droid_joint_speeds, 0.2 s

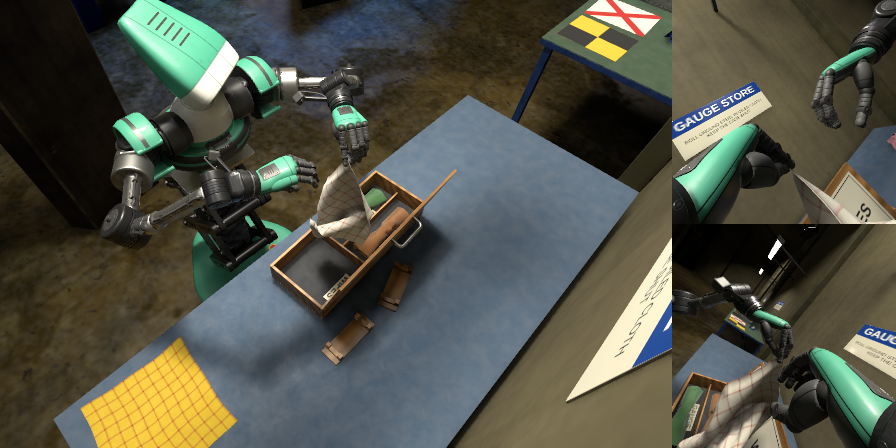R joints 101 36 -54 81 119 -63 -27, 538 -16 1285, 15 55 -82, 20 79 57, 29, tips 15 25 124, 21 69 125, 4 67 125, -13 68 122, -28 71 109. L joints 94 55 -50 113 63 -51 33, 565 109 1288, 61 -36 -71, -61 35 -71, 0, tips 13 -51 122, 22 -50 126, 3 -51 125, -13 -47 122, -27 -49 110. Torso joints 237. Base. Camera 1064 -425 2069, -40 40 -82, 69 73 2

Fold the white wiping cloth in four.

[0.02, 0.03, -0.08, 0.02, 0.05, 0.06, -0.03, 0.67, 0.002, 0.017, 0.004, 0.003, -0.012, 0.005, 0.003, -0.019, 0.000, 0.000, 0.000, 0.000, -0.003, 0.005, -0.003, -0.02, 0.01, -0.01, 0.01, -0.01, 0.02, 0.01, 1.00, 0.000, 0.000, 0.000, 0.000, 0.000, 0.000, 0.000, 0.000, 0.000, 0.000, 0.000, 0.000, 0.000, 0.000, 0.000, 0.008, 0.000, 0.000, 0.00]
